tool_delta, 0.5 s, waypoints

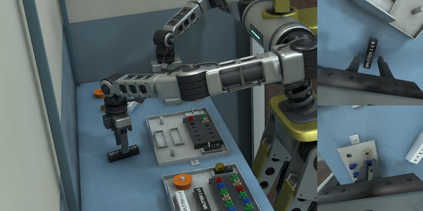R -45 866 1800, 0 100 0, -99 0 -16, 12. L -197 853 1410, 0 100 0, 39 0 -92, 46. Base. Camera 897, -4 46 89, 100 10 0

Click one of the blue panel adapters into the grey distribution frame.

R505499475500500500496 L500500500 B500500500
